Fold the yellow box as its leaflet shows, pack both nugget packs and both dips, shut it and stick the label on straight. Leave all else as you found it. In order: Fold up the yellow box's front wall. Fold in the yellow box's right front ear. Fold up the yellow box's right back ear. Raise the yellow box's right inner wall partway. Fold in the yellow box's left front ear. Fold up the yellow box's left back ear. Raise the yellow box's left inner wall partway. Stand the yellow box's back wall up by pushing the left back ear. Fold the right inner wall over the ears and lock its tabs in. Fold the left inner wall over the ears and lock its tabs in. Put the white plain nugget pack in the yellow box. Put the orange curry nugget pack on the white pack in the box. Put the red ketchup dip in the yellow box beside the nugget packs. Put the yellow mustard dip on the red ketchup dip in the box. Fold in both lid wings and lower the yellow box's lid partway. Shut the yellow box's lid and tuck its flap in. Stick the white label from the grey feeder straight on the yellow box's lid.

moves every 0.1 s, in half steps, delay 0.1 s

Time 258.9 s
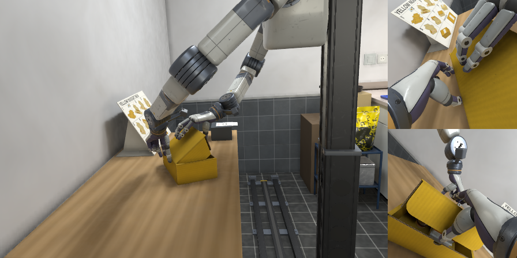C514 R492587555457588483418453467096t515484622i524604625m506603625r488604621l472603603e569522638 L466599546515599507540501408068t516495625i525412626m506412625r490460566l479461560e500513456

Lt500486500i499505500m500507500r500500497l500500497
Lt501480499i499508500m500509499l501500497
Ri498502499m498486500r499489501 Lt501489499i500507499m500504499r500500497
Ri498490503r498486502 Lt501500500i500503500m500499500r500500497l501499497
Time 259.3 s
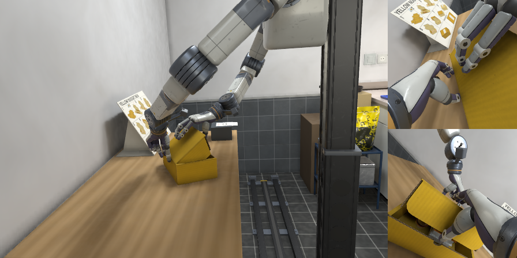C514 R492588555456588483418453467096t515485622i524604625m506603625r488604621l472603603e569522638 L466599547515599507540501408051t514483625i523415626m506419625r491460563l479461557e500513457

Ri500486503m497491502r497485502 Lt500508501i501499500m500496501
Ri501485503m498494503r498486500 Lt500509501i501498500m500496501r500500497l500500498
Ri500485502m499493503r500486500 Lt501508500i501497500m500496500r499499498l500499499
Ri499485500m500491501r501488500 Lt501506500r499498499l499499500
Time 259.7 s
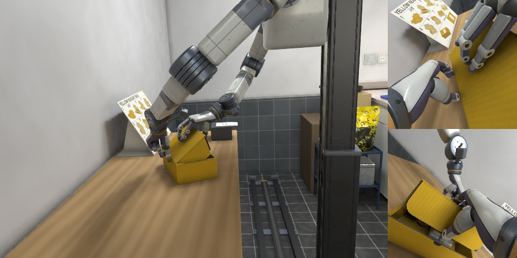C514 R492588555456588483418453467088t515485622i523587629m503590627r485586623l472603603e569522638 L466599547515599507540500408053t514484625i523416626m506416625r491460560l479460554e500513457

Ri499485500m500489500r501490500 Lt501505500r499499501
Ri499485499m500489499r501490499 Lt501504500i501498500r500500502l500501502
Ri499485499m501490500r501489499 Lt501504500i500498500m500499501r500500503l501501502
Rm501490499r501489498 Ll501501502
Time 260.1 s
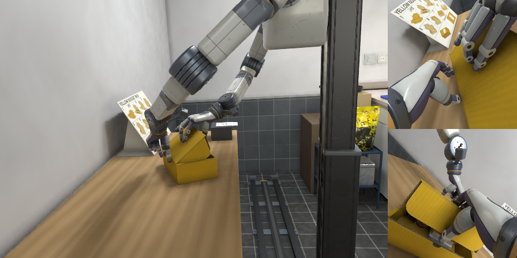C514 R491587555456588482418453467078t515484622i522577630m503577628r486573623l472603603e569522638 L466599547515599507540500408061t514490625i523415626m506414625r490459560l478460555e500513457

Rt500507502i500490499m501490499r501489498 Lt500503499i500498499m500498500r500500502l500500502
Ri500494500m501490499r501489497 Lr500500502l500500502
Rt499507502m501490498r501489497 Li500499500r500500502
Lt500501500r500500502l500500502
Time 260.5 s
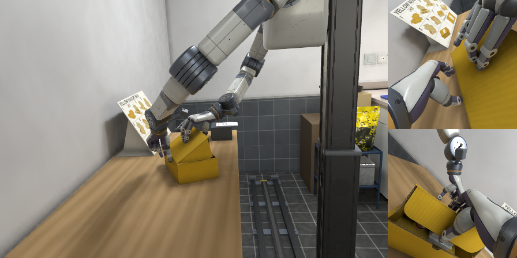C514 R491587554456588482418453467068t516485622i522569629m504567628r487562622l472603603e569522638 L467599547515599507540500408067t515494624i523412625m506412625r490459563l478461557e500513457

Ri500495499m500494498r500499500 Lr500500502
Rt499507502i500495499m500496499r500501501
R498502500501500494500i500494499m500497499r500502501
R496506500505500487500i499493499r500502501 Ll501500500
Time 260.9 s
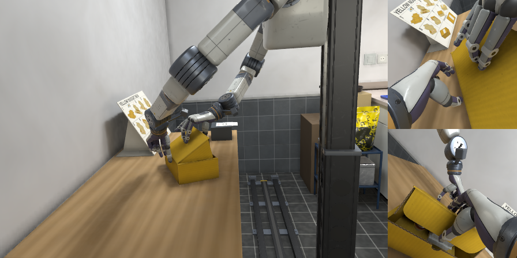C514 R491587554456588482418453467064t516485622i522566629m504564627r487560622l472603603e569522638 L467599547515599507540500408068t515495624i523412625m506411625r490459566l478461559e500513457

R500510502505500487500i499491498
R506516503i499491498r500500499
R513518505503500494500
R517516506505500489500
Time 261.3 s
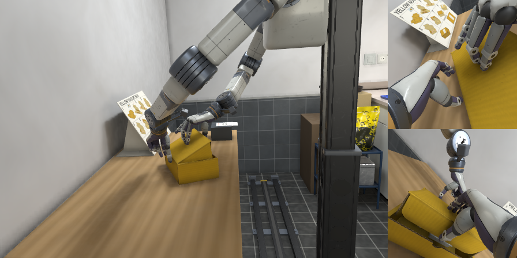C514 R492589555462591484415459466062t515486622i522563628m504563627r487561622l472603603e566521638 L466599547515599507540500408068t515495624i523412625m506411625r490459566l479461559e500513457

R519514506506500481500
R519514506510500475500
R515514505513500471500r500499500
R512516503515500466500i500495499m500497499
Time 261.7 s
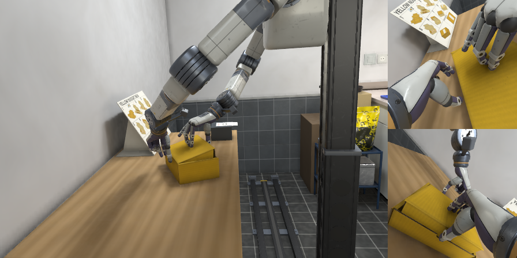C514 R495592556472595489411470465058t515488623i522560628m504563627r487561621l472603603e563519639 L467599547515599507540500408068t515495624i523412625m506411625r490459566l479461559e500513457

R510518501514500462500i499492497m500496499
R508520501514500462500i499491497
R504518500513500469500i499491497e440476484
R502514500510500475500
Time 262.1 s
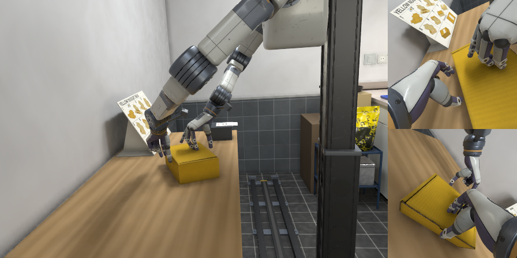C514 R498595557496600499407496463049t515492624i521552625m504559626r487560621l472603603e552514638 L467599547515599507540500408068t515495624i523412625m506411625r490459566l479461559e500513457

R502494502503500492500
R506474503497500506500
R517450506490500521500m500499500
R531436509487500529500
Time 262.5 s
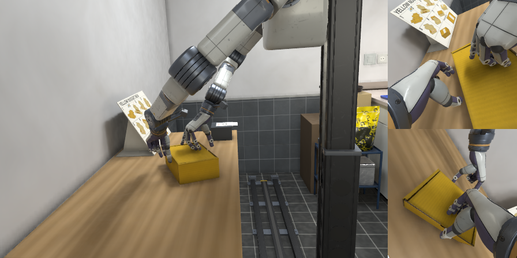C514 R499594557504600502407504463046t515492624i520547624m504558626r487560621l472603603e547511637 L466599547515599507540500408068t515495624i523412625m506411625r490459566l479461559e500513456

R529454507490500523500
R512478503495500513500
hold
hold
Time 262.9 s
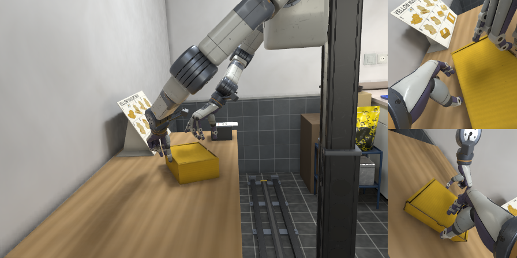C514 R503585558489599496408488463045t515492624i520547624m504557625r487560621l472603603e557511644 L467599547515599507540500408068t515495624i523412625m506411625r490459566l479461559e500513456

hold
R500490544496496504500t500511501i502518502m502514500r502481481l502472506e521470534
R503480588493490511500t500514501i503524502r503478451l506443492e549442566
R505476614491486513500t500512500i503520501m502511500r502487450l507442463
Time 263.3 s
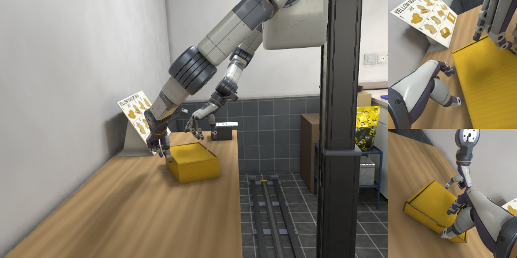C514 R503585560488599495409487462046t515495624i521551625m505560625r488553616l473595606e559510646 L466599547515599507540500408068t515495624i523412625m506411625r490459566l479461559e500513456

R511478611491486513500t500509500l504469452
R519480607491486513500t500510500
R528486600493488511500t500513500l500502488
R532492575495490509500t500507499i500498499m500498499
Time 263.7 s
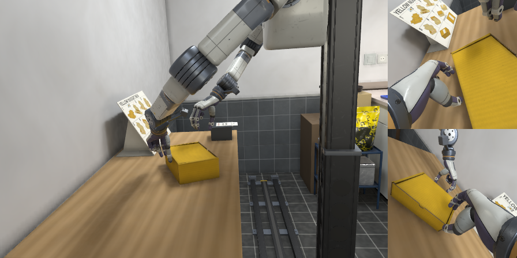C514 R504580583479597487414476454046t515510625i524571626m507571626r490540567l479538562e575496659 L467599547515599507540500408068t515495624i523412625m506411625r490459566l479461559e500513456

R529498551497492506500t501515498i499493499m500493498r500500498l501500498
R526500538497494506500t500505500i500499500m500499500r500500499l501500500
R524500536497494506500t501512498i499497499m500497499r500501498l500500499
R523500534496494504500t499498501i500505501m500504501r500500501l500500501
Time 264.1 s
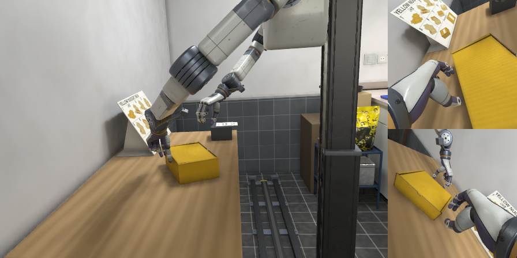C514 R510578596475595483419470450027t516524624i523567625m507567624r490540565l479539559e590492663 L467599547515599507540500408068t515495624i523412625m506411625r490459566l479461559e500513456

R523500530496494504500r500500501
R523502530496496504500e574526475
R525502532498496504500t500498500e577530468
R523502532498496504500
